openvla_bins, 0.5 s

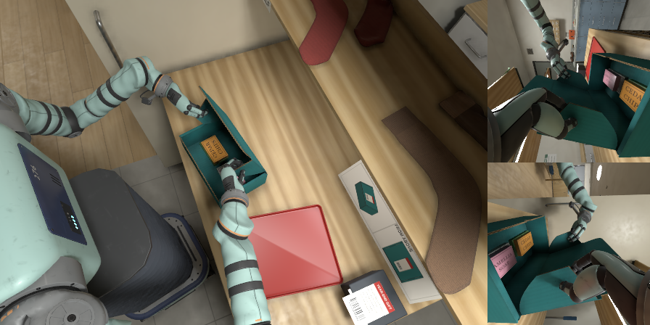R -6 21 793, 44 -26 86, -52 -86 1, 0, tips 13 35 102, 17 44 103, 4 45 103. L -122 -153 865, 71 14 69, -48 -63 61, 0, tips 13 -37 101, 17 -46 103, 4 -48 103. Base. Camera 912, 2 -40 -92

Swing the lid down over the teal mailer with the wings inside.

112 145 144 142 148 119 0 128 128 128 128 128 128 128 128 128 112 145 145 141 149 120 0 128 128 128 128 128 128 128 128 128 128 128 128
